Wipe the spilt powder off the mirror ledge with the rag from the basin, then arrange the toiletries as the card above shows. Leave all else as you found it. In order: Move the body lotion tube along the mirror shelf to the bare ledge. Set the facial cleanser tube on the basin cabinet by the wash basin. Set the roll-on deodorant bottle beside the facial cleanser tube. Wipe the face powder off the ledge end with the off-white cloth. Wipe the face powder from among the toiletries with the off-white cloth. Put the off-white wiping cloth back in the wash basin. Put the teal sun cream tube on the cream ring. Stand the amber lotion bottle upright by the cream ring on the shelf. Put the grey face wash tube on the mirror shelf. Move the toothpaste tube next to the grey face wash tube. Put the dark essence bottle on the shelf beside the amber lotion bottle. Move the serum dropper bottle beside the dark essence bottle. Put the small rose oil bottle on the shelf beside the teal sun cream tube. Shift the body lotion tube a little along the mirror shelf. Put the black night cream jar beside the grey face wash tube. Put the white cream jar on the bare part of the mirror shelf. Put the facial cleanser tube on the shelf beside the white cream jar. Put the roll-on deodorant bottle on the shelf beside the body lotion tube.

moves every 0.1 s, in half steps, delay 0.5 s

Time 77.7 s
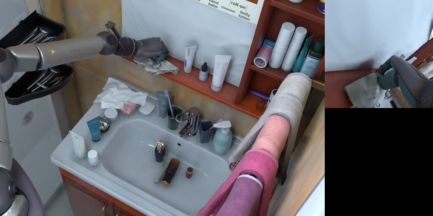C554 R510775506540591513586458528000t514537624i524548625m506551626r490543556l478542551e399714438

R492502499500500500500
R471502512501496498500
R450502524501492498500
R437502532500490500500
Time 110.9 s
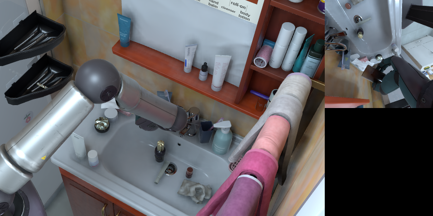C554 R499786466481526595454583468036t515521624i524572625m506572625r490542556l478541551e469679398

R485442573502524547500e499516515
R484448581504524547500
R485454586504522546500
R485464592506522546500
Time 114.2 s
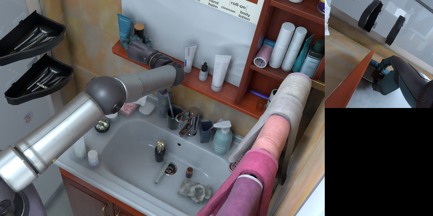C554 R489769522500518598400500500037t514519624i524572625m506572625r490542556l478541551e471710413

Rr500500504
Rr500500503l501500502
hold
Rr500500502l500500502
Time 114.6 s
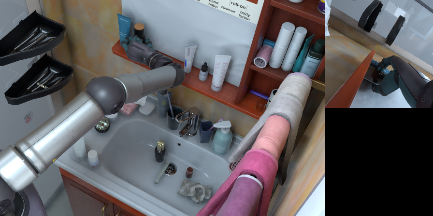C554 R489769522499518598400500500049t515515624i524578625m506579625r490542558l478541553e471711413

Rr500500502l500500502
hold
Rr500499501
Rr500499501
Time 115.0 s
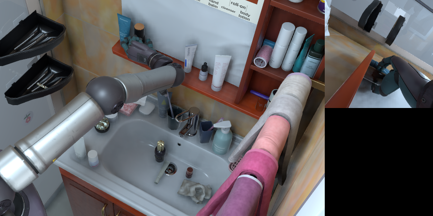C554 R489769522499518598400500500050t515514624i524579625m506579625r490542563l478540557e471710413

Rl501499501
Rr500499501
R497496495
hold
hold
R499498496
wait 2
R500496481
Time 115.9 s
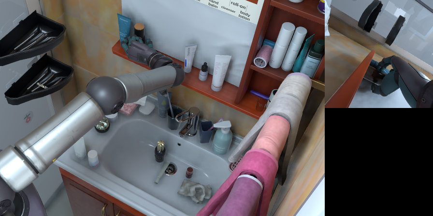C554 R489769522499518598400500500050t515514624i524579625m506579625r490540566l479539560e471710413

R499492464501500498500
R500488443502498494500e507450479
R498488430502496488500e505440478
R498496422504488476500
R496504421505480466500
R496512427505476458500
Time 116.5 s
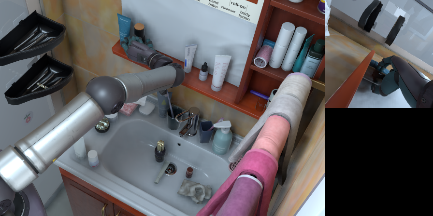C554 R489769521499518598400500500050t515514624i524579625m506579625r490540566l479539560e471708412

R498516436507474454500
R497520444508474454500
R498520453509476452500
R498522460511476453500
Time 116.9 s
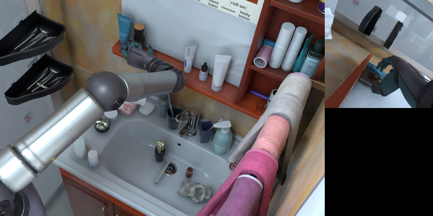C554 R489768511498517599400507497050t515514624i524579625m506579625r490540566l479539560e472699408

R498520466512478451500
R497520470511478453500
R498520474511478453500
R499520477511478453500
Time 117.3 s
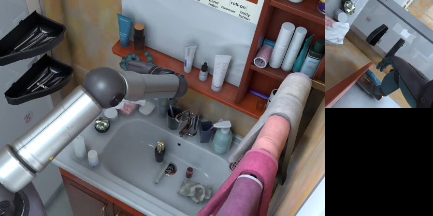C554 R489771501488514598406531484050t515514624i524579625m506579625r490540566l479539560e472695407

R500520479513478454500
R500520479514478452500e484486510
R502518482514478452500
R499516483513476454500
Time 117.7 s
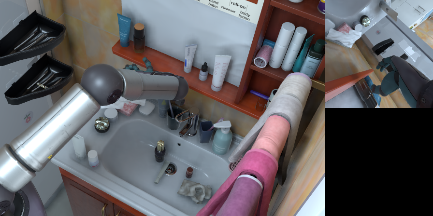C554 R488774496480512597420555476050t515514624i524579625m506579625r490540566l479539560e470691407

R501516485513476454500
R501518485513476454500
R502516488513476454500
R501516490513476454500
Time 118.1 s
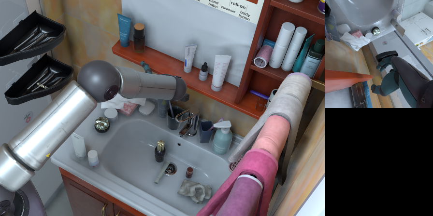C554 R488778493471511595440575473050t515514624i524579625m506579625r490540566l479539560e468689407

R501516490510474455500
R501516490510474455500
R503514490510474455500
R502514492510472455500
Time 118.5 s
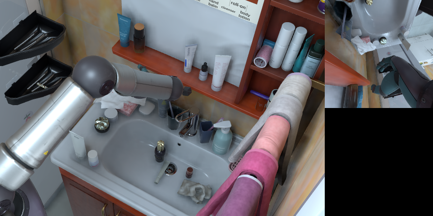C554 R488781491462513592464589473050t515514624i524579625m506579625r490540566l479539560e466686408

R502514492510472455500
R500514494508472454500
R502514494508472456500
R501512496508472456500
